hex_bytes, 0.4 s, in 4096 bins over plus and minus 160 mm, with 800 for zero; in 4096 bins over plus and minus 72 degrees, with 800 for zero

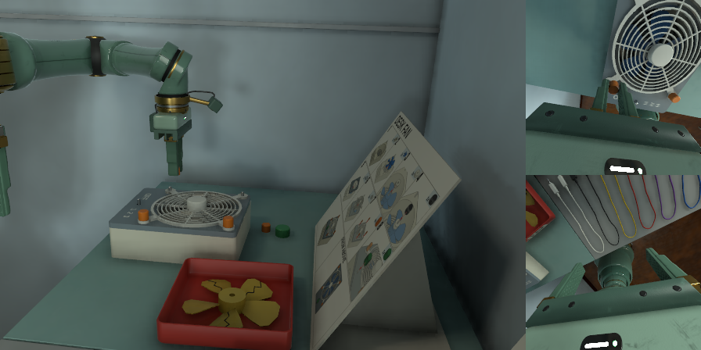R -293 191 401, 0 100 0, -37 0 -93, 110. L -173 298 932, 1 100 0, -11 0 -99, 18. Base. Camera 1205, 1 31 95, 100 -3 0

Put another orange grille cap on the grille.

8008008008008008000007657D37E0800800800FFF800800800
